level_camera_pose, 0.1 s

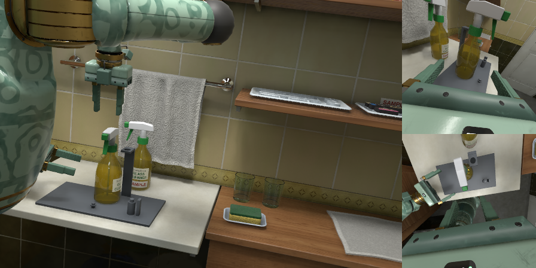R -222 213 1027, 1 99 16, 99 1 -12, 50. L -324 406 1096, 97 20 15, 15 0 -99, 110. Base. Camera 1369, 3 24 97, 99 -13 0
R444553507501599516599501488050 L419601524597520515515500401110 B500500500

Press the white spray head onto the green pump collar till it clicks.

R444551501500597523599503488050 L415600523597519515515500401110
